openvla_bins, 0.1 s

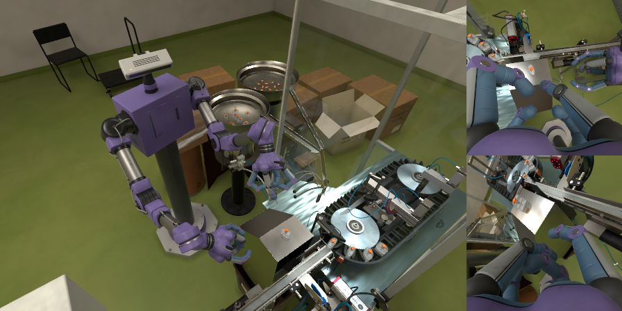R 50 371 1059, 76 30 58, -60 67 44, 0, tips 0 22 147, 25 0 179, 0 -24 104, -59 0 179. L 162 163 1049, 15 98 10, -41 15 -90, 15, tips 0 0 178, 34 0 132, 0 -34 132, -34 0 132. Camera 1089, -2 -71 -71

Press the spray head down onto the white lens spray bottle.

125 128 126 128 128 128 0 128 128 127 128 128 128 128 128 128 128 128 128 128 128 128 128 128 128 20 128 128 128 128 128 128 128 128 128 128 128 128
